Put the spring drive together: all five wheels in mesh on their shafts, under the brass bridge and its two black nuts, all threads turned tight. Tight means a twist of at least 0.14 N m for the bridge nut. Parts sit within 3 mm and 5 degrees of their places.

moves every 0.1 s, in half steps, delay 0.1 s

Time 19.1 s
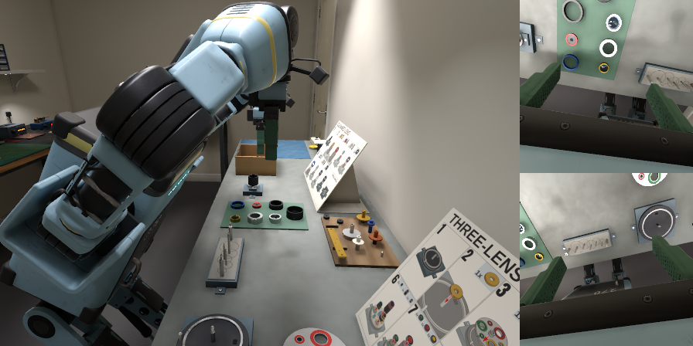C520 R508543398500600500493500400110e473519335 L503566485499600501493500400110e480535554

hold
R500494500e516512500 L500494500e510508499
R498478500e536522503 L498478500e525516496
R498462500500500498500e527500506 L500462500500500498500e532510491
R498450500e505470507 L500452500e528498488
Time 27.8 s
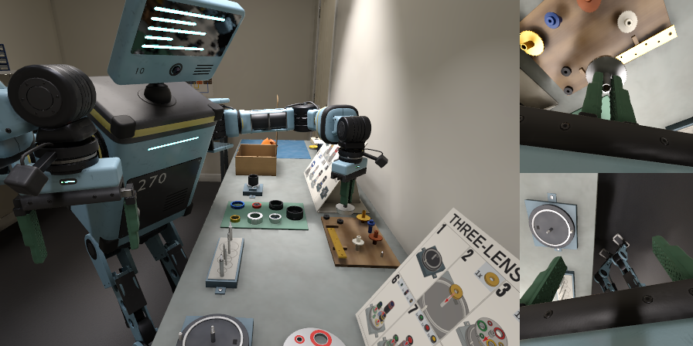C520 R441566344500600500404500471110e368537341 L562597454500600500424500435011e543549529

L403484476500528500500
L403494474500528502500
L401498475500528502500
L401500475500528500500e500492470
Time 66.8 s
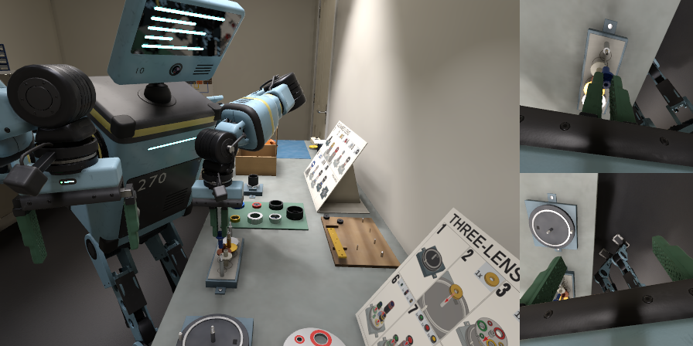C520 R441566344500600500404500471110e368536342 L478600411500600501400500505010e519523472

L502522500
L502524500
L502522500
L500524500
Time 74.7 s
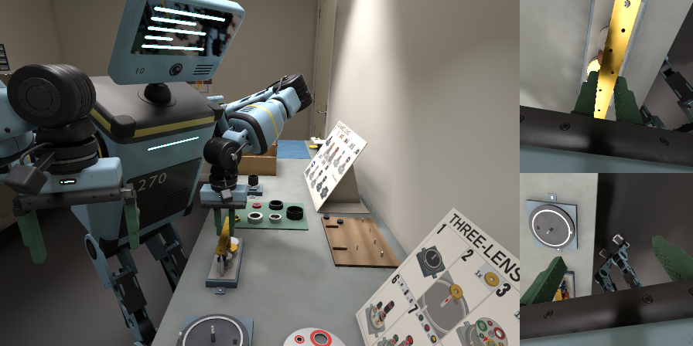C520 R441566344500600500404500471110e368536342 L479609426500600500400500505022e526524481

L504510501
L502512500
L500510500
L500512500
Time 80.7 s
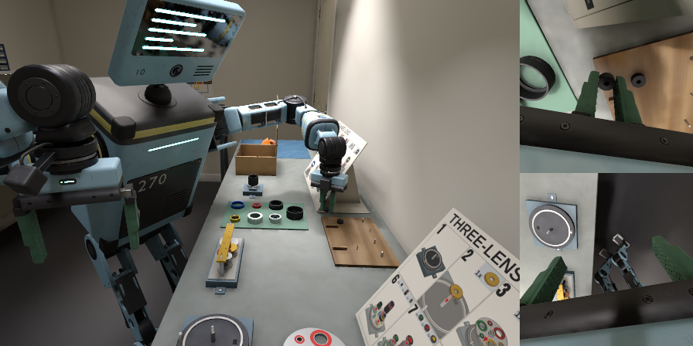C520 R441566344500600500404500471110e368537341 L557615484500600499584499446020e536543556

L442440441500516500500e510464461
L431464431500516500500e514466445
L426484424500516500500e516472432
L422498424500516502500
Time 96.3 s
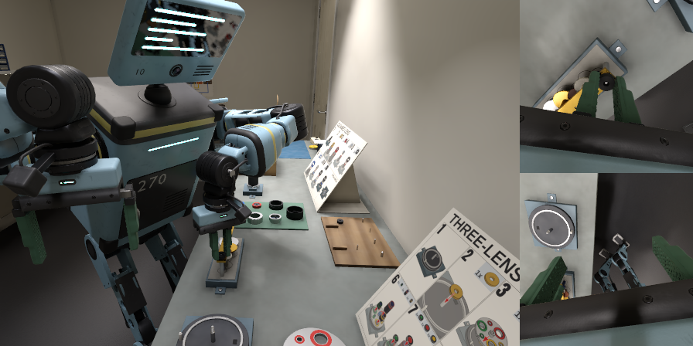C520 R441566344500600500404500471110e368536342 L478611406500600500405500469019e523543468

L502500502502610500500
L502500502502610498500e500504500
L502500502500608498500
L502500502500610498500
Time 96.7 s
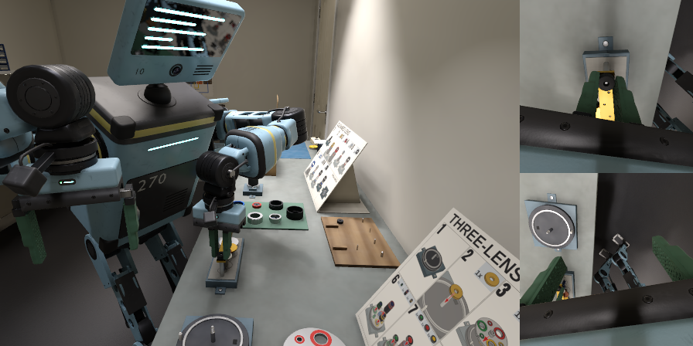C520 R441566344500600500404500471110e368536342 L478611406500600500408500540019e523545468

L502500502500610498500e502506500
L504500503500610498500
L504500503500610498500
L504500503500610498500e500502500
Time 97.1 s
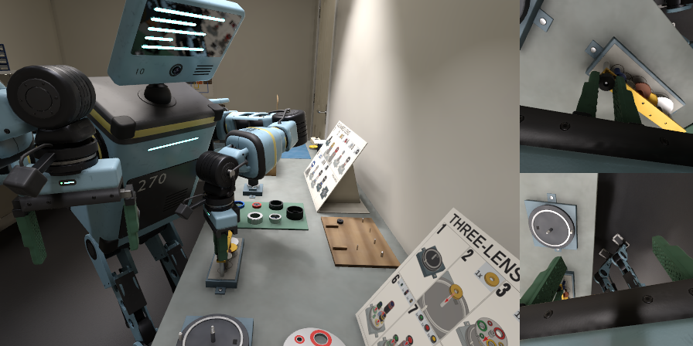C520 R441567344500600500404500471110e368537341 L478611406500600500469500595019e523547468

L504500501500610498500
L504500501500608498500
L504500501500608498500e500504500
L504500501500610498500
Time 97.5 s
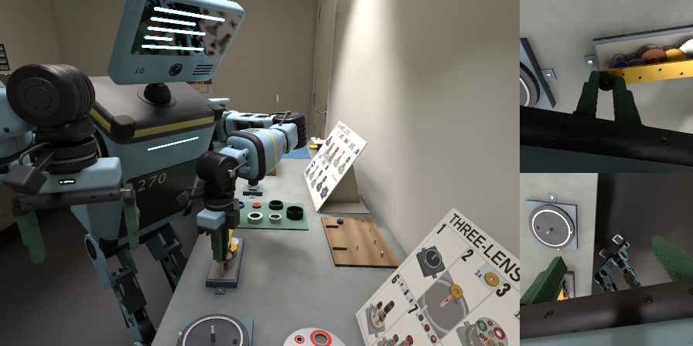C520 R441566344500600500404500471110e368536342 L478611406500600500558500582019e524549469

L504500501500610498500
L504500501500610498500e500500500
L502500500500610498500
L502500500500602498500
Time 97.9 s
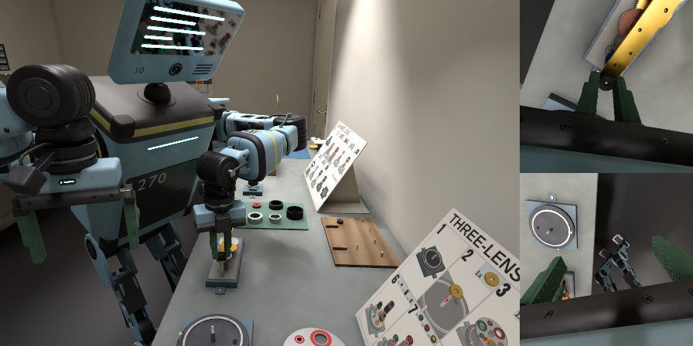C520 R441566344500600500404500471110e368536342 L478611406500600500599500511019e524550469

L502500500500564498500
hold
hold
hold
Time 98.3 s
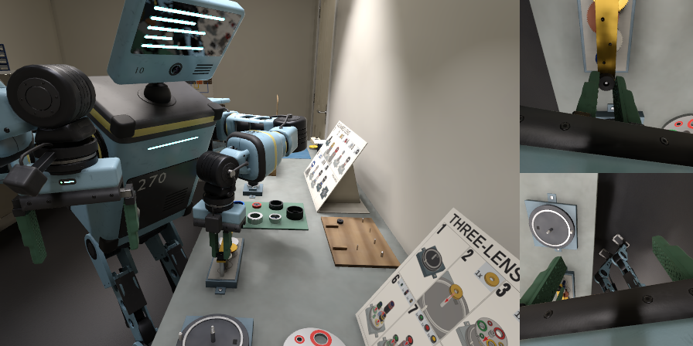C520 R441566344500600500404500471110e368536342 L478611406500600500596500473019e524550469

L502500500500454500510e500492500
L502500500500408500508
L500500500500392500500
L500500500500390500500e498492498
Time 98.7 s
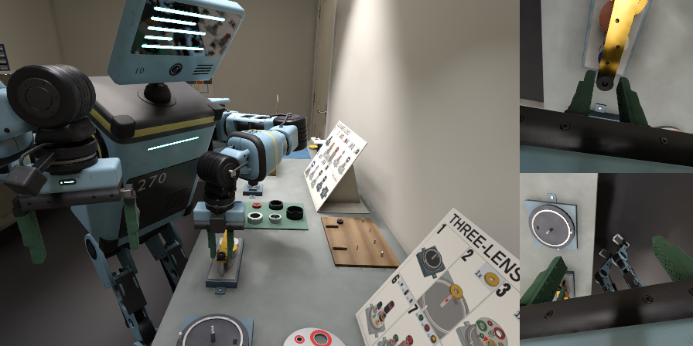C520 R441566344500600500404500471110e368536342 L479611406500600500599500517027e524550469

L500500500500390500500
L498500500500390500500
L498500500500390500500e496490497
L500500500500390500500
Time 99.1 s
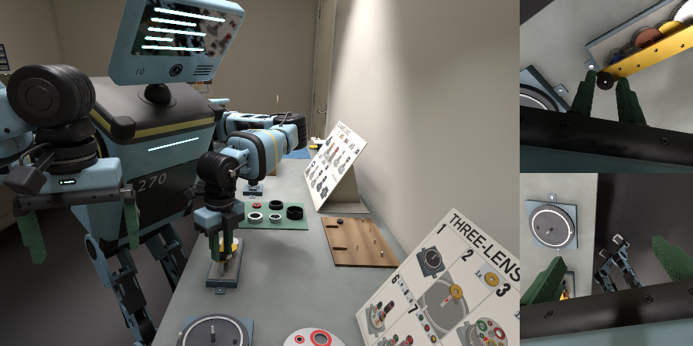C520 R441566344500600500404500471110e368537341 L478611406500600500562500579027e524549469

L502500500500390500500
L500500500500390500500e500496500
L500500500500390500500
L500500500500390500500e498488500
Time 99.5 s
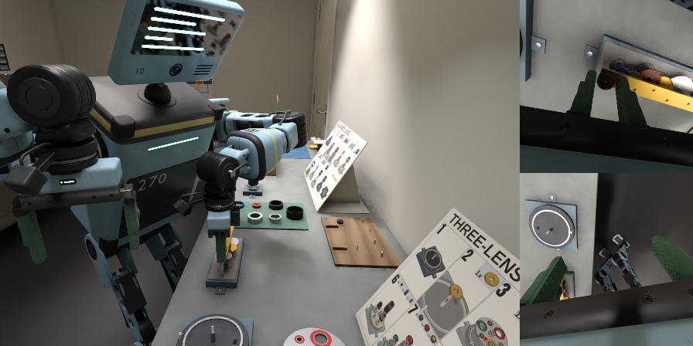C520 R441567344500600500404500471110e368537341 L479611406500600500473500596027e523547468

L500500500500390500500
L500500500500390500500
L500500500498390500500e498490500
L500500500498390500500
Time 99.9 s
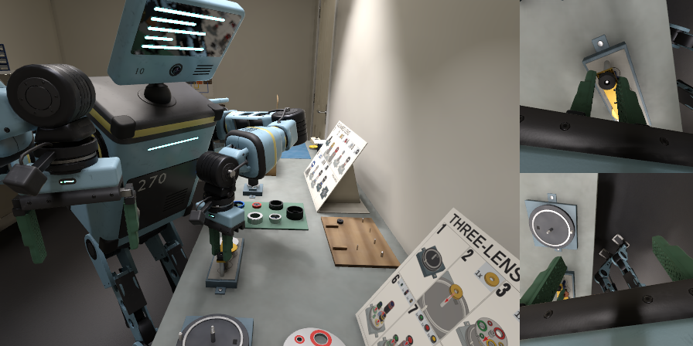C520 R441566344500600500404500471110e368536342 L478612406500600501410500544027e523545468

L498500500500390502500e498488500
L500502500500390502500
L500498500500392500500
L500498500500392500500e496484499
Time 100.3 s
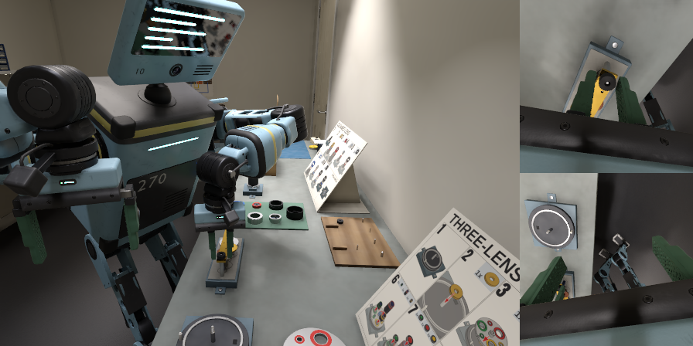C520 R441567344500600500404500471110e368537341 L479612406500600500404500472027e523543468

L500500500500390500500
L500500500500390500500
L498500500498390500500e496486499
L500500500498390500500
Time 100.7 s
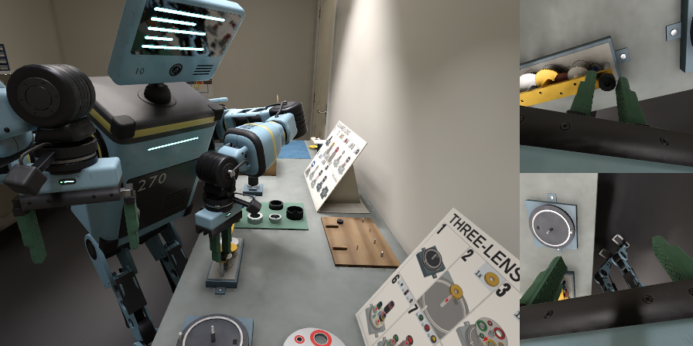C520 R441566344500600500404500471110e368536341 L478612406500600501456501410027e522541468

L500500500500390502500e496486499
L500500500500398502500
L500498500500436500500
L500500500500486500473
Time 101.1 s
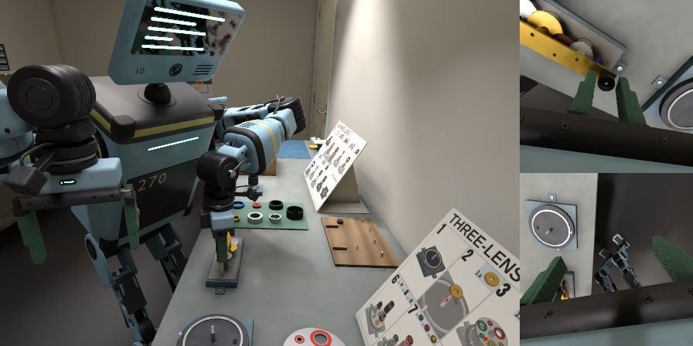C520 R441567344500600500404500471110e368536341 L478611406500600500535500406027e521537468

L500500500500544500500
L500500500500588500500e502506500
L500500500500606500500
L500500500500610500500
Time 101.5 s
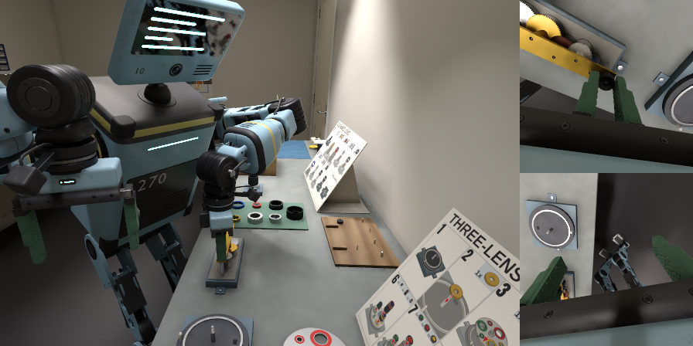C520 R441566344500600500404500471110e368536341 L478611406500600500501500400019e522539468

L502500500500610500500
L502500502500610498500e502508500
L502500502500610498500
L502500502502610498500
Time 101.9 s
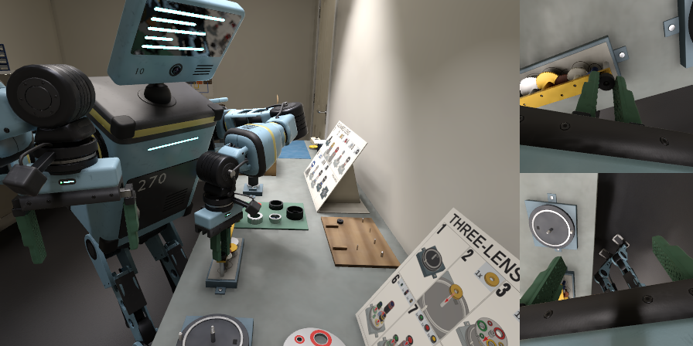C520 R441566344500600500404500471110e368536342 L478611406500600500434500425019e522541468

L502500502502610500500e502510500
L502500502502610500500
L502500502500610498500
L502500502500610498500e502506500
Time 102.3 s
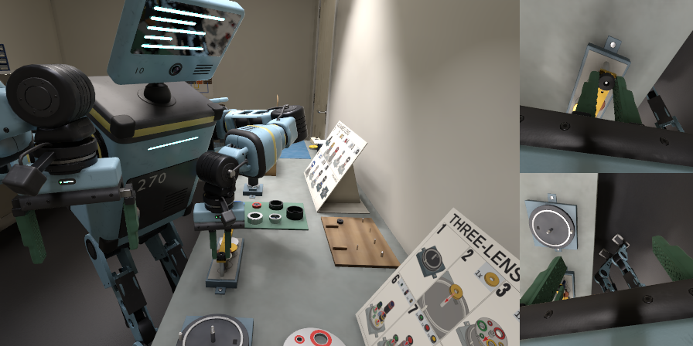C520 R441566344500600500404500471110e368536342 L478611406500600500400500510019e523545468

L502502500500610498500
L502502500502610500500
L502502500502610500500e500506500
L502502500500608498500
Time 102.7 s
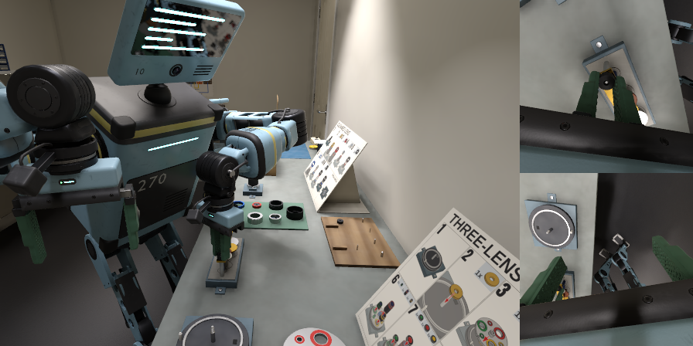C520 R441566344500600500404500471110e368536342 L478611406500600500441500581019e523546468

L502502500500610498500
L502502500500610500500e502506500
L502502500500610500500
L502502502500610498500
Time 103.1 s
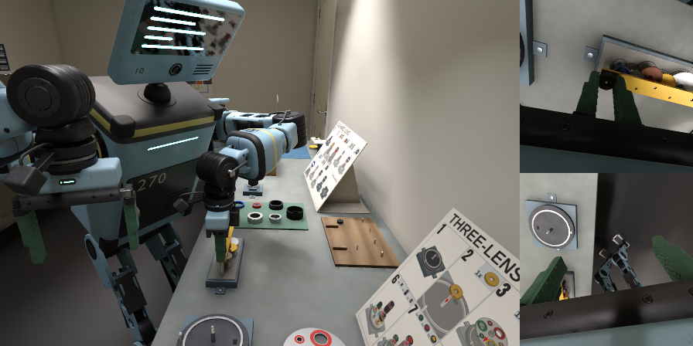C520 R441567344500600500404500471110e368536341 L478611406500600500510500600019e523547468

L502502502500610498500e500504500
L502502502502610498500
L502502502502610498500
L502502502502610500500e500502500
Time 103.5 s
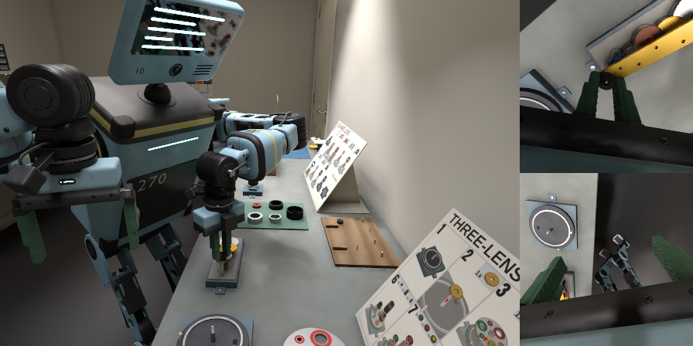C520 R441566344500600500404500471110e368536341 L478611406500600500586500551019e524550468

L502502502500610500500
L502502502500602498500
L502502502500564498500
hold
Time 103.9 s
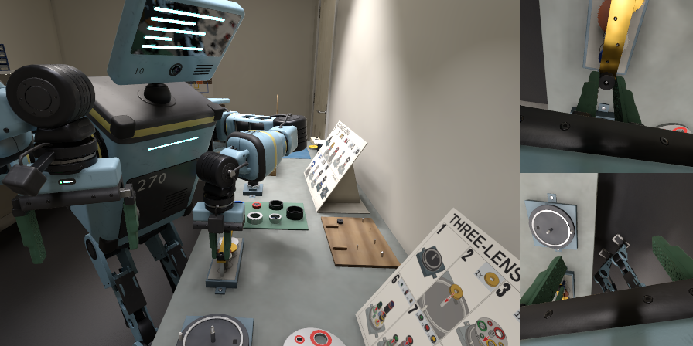C520 R441566344500600500404500471110e368536341 L478611406500600500597500477019e524550469

hold
hold
L502502502500454500510e500492500
L502502502500406500508
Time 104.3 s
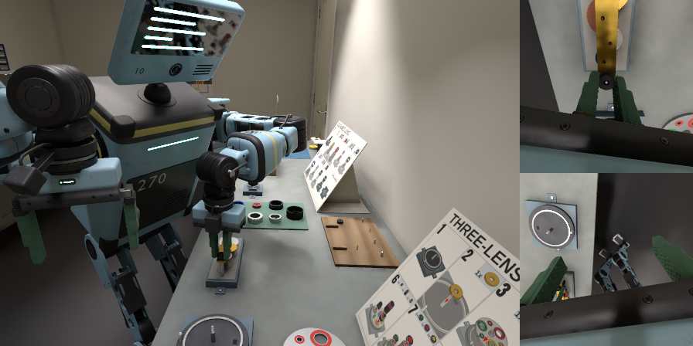C520 R441566344500600500404500471110e368536341 L478611406500600500597500477019e524550469

L502500500500390500500
L500498500500390500500e498492500
L500500500500390500500
L500500500500390500500
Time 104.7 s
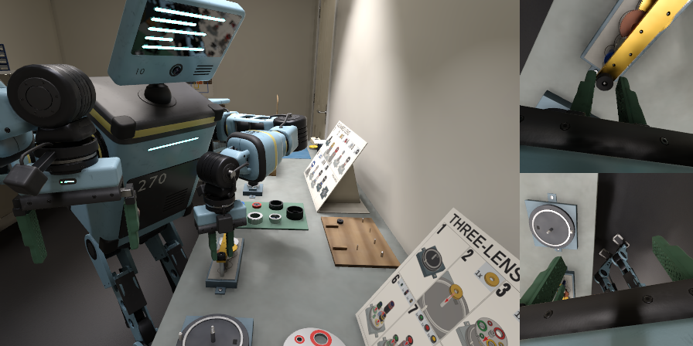C520 R441566344500600500404500471110e368536342 L479612406500600500588500547027e524549469

L500502500500390500500e498492498
L500498500500390500500
L498498500500390500500
L500498500498390500500e498490500
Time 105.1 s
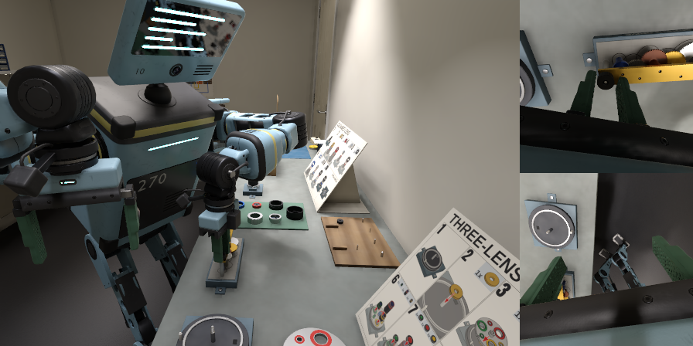C520 R441567344500600500404500471110e368537341 L479612406500600501524499597027e524548468

L500500500498390500500
L500500500500390502500e498490500
L500502500500390502500
L500500500500390500500
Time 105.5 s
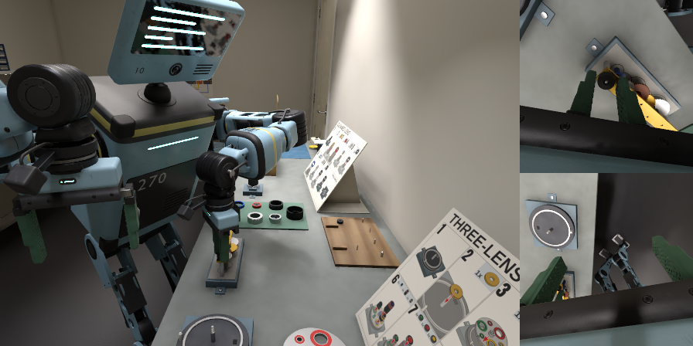C520 R441566344500600500404500471110e368536342 L479612406500600500436500577027e523546468

L500500500500390500500e498494498
L500500500500390500500
L500500500500390500500e498488500
L500498500498392500500
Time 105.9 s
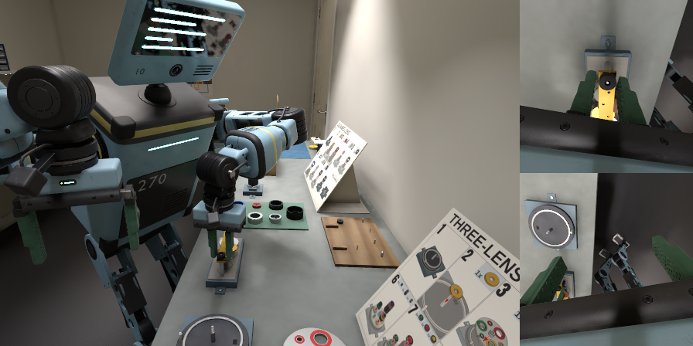C520 R441567344500600500404500471110e368537341 L478612406501600501400501503027e523544468

L500500500498392500500e498490500
L500500500500390502500
L498500500500390502500e496484499
L500500500500390500500
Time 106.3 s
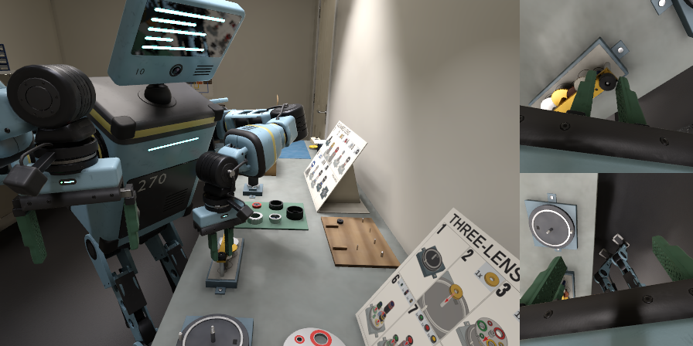C520 R441566344500600500404500471110e368537341 L479612406500600500423501436027e523543468

L500500500500390500500
L500500500498390502500e496486499
L500500500498390500500
L500500500500398500500
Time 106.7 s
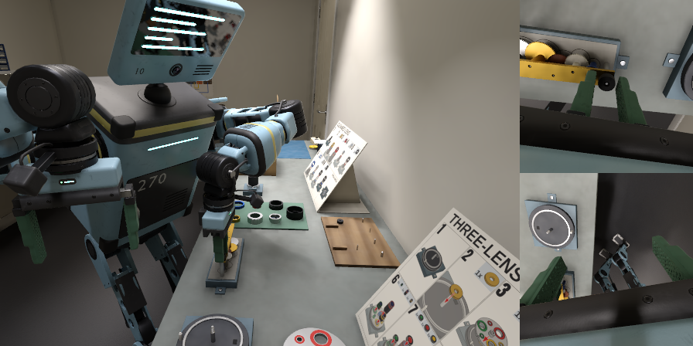C520 R441566344500600500404500471110e368536342 L479611406500600500507500400027e521538468

L498502500500438500500
L500498500500486500473
L500500500500542500500
L500500500500588500500e504506503
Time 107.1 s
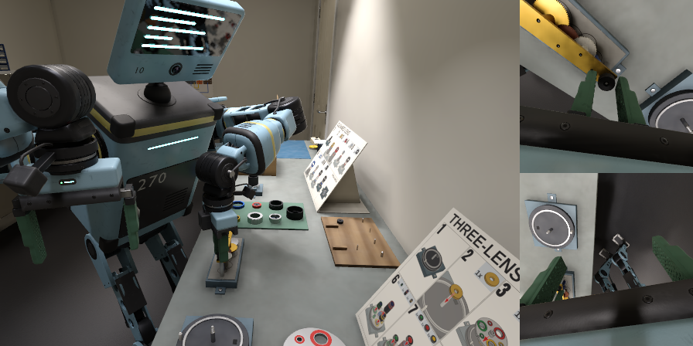C520 R441566344500600500404500471110e368536342 L478612406500600500538500407020e521539468

L500500500500608500500
L500500500500610500500
L502500500500610500500e504512501
L502500502502610500500
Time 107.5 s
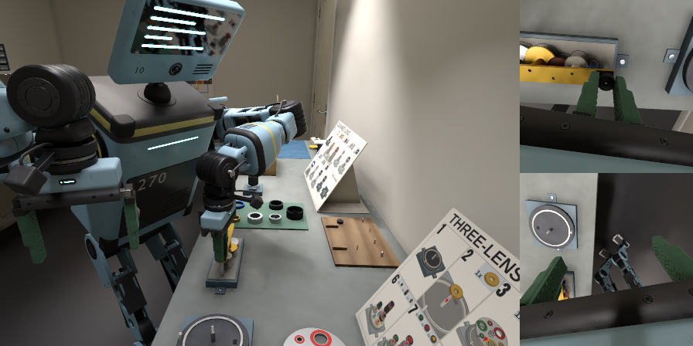C520 R441566344500600500404500471110e368536342 L478612406500600500460500408019e522541468

L502500502500610498500
L502500502500610498500e502510500
L502500502502610498500
L502500502502610498500e498504498
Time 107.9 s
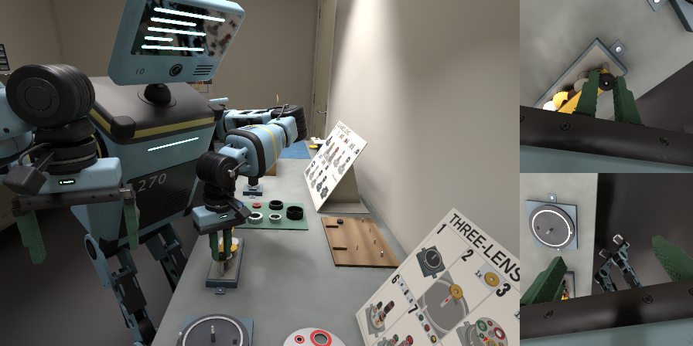C520 R441566344500600500404500471110e368536341 L478612406500600500405500469019e523544468

L502500502502610498500
L502500502502608498500
L502500502500608500500
L502500500500610500500e502506500
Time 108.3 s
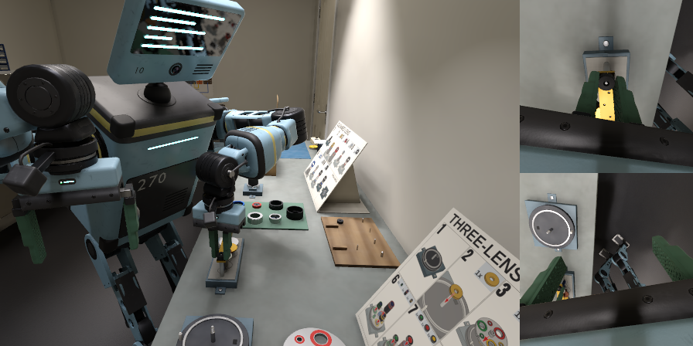C520 R441566344500600500404500471110e368536342 L478612406500600500408500540019e523545468

L502500500502610498500
L502500500500610498500
L502500500500610500500e502504502
L502500500500610500500
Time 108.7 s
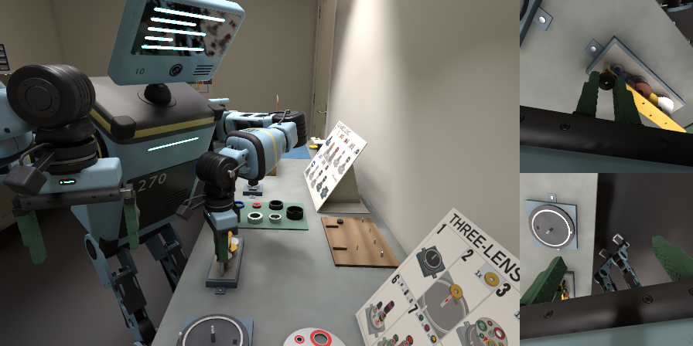C520 R441566344500600500404500471110e368537341 L478612406500600500468500595019e523547468

L502500500500610498500
L500500502500612498500e500502500
L498500502502612500500
L499502504502612500500
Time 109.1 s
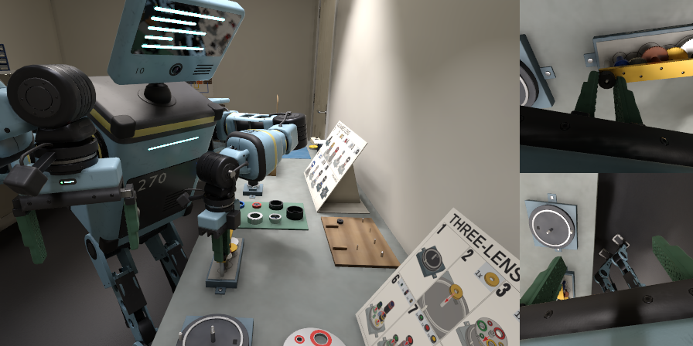C520 R441566344500600500404500471110e368536342 L479612405501600500558500582020e523549468

L499502504500610500500e502506500
L502502502500604500500
L502500500500566500500
L502500500
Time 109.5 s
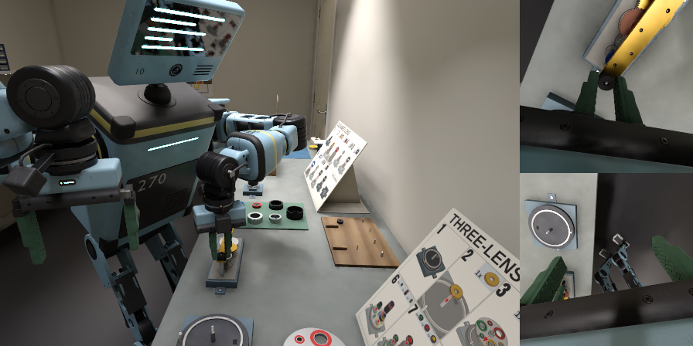C520 R441567344500600500404500471110e368537341 L478612406500600500598500518020e524550469

L502500500500504498500
hold
L502500500500504500500
L502500500500530500500
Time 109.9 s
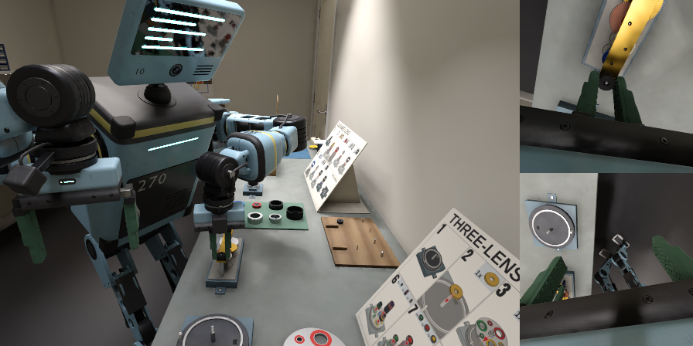C520 R441566344500600500404500471110e368537341 L478612406500600500599500513019e524550468

L502500500500554498500e500498500
L502500500500540498500
L502500502500516500500
hold
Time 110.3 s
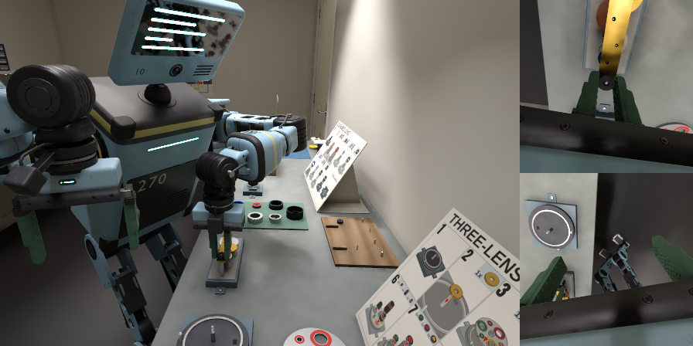C520 R441566344500600500404500471110e368537341 L478612406500600500599500487019e524550469

hold
L502500500502534498500
L502500500502560498500
L502500500500544500500
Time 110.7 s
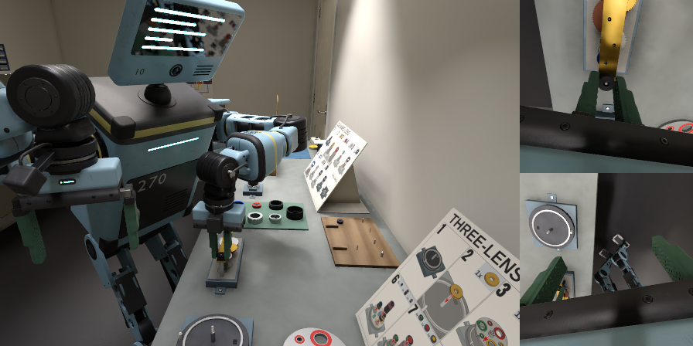C520 R441566344500600500404500471110e368537341 L478612406500600501595500470020e524551468

hold
hold
hold
L502500500500500500511
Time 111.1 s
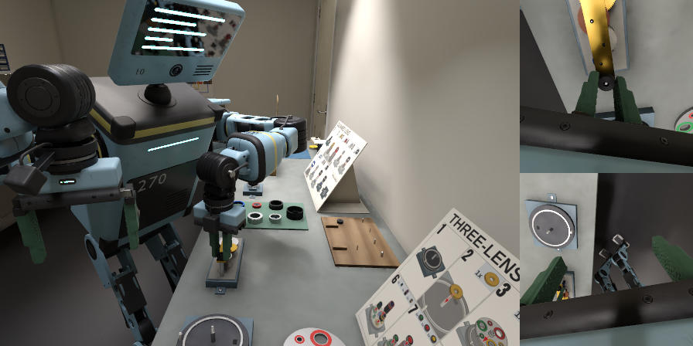C520 R441566344500600500404500471110e368537341 L478612406500600500591500458020e524551469

hold
hold
hold
L500488500e498486500
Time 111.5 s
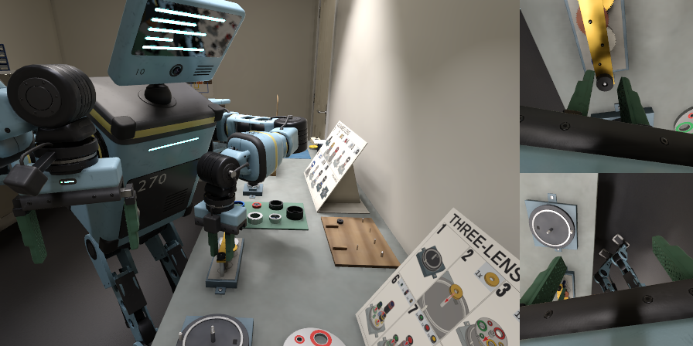C520 R441566344500600500404500471110e368537341 L479612406500600500591500458031e524551469

L502466502
L513462510500486500500
L529478524500458500500
L542490532500436500500
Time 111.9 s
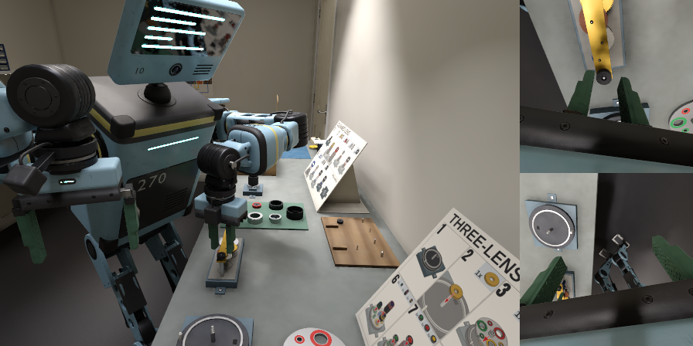C520 R441566344500600500404500471110e368536342 L480606407500600500592500462031e525547470

L545496537500424500500e530488545
L545498537500418500500e528490545
L543500535500418500500e526494544
L543500535500418500500e524492546
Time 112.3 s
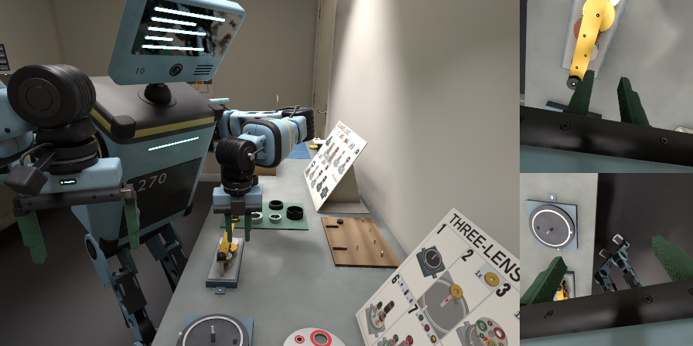C520 R441567344500600500404500471110e368537341 L491605415500600500597500524031e533545482

L543500535500418500500e522492546
L545500535500418502500e523494552
L545500537500418502500e521494552
L543500535500418500500
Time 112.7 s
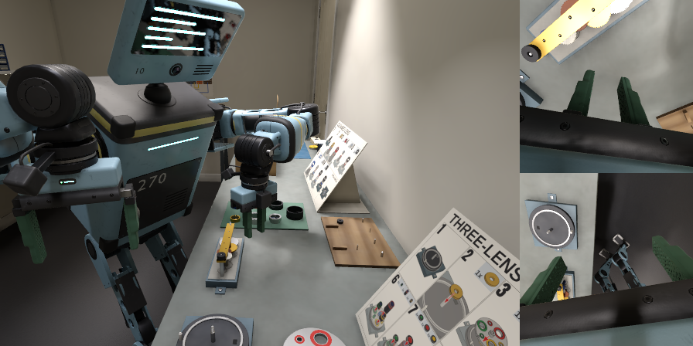C520 R441566344500600500404500471110e368536342 L499605422500600500570500571031e537544490

L543502535500418500500
L543498535500418500500
L543498537500418500500e511492548
L545500535500418500500e509490548
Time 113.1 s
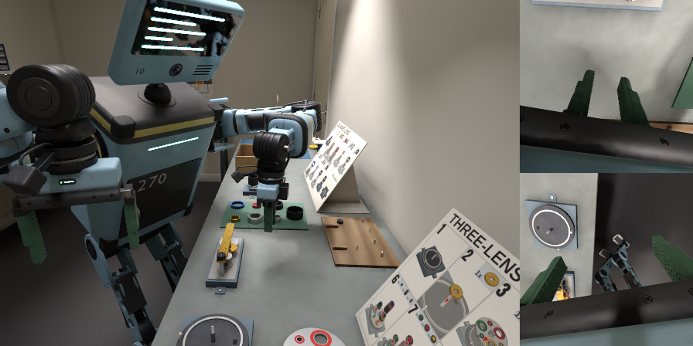C520 R441566344500600500404500471110e368536342 L510605431500600500507500600031e541543504

L545500535500418500500e507492546
L543502537500418502500
L543500535500418500500
L545500535500418500500
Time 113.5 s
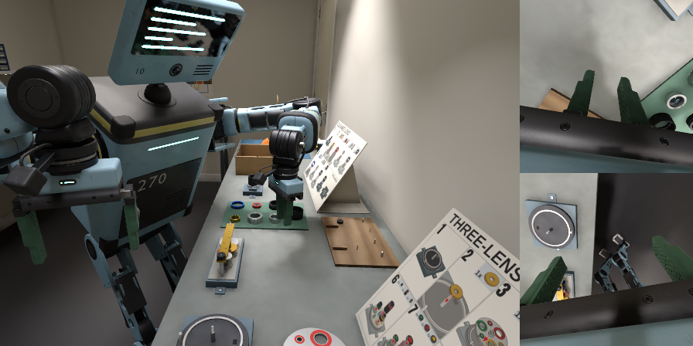C520 R441566344500600500404500471110e368536341 L520605439500600499447501585031e543543514

L545500535500418500500e502496543
L543500537500418500500e500496540
L543498535500418500500e500498542
L545500535500418502500e498498538
